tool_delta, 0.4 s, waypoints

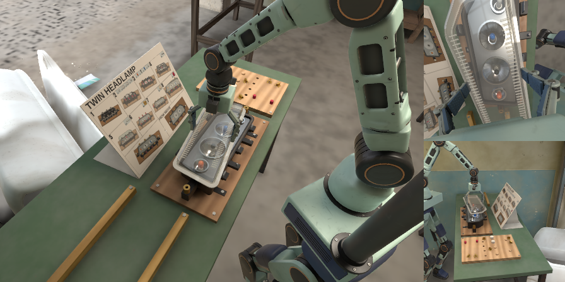R 44 636 614, -1 100 -1, 95 0 -32, 128. Base. Camera 765, 5 74 67, 100 -6 0

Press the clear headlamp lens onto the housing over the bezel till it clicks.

R535511523500501516485
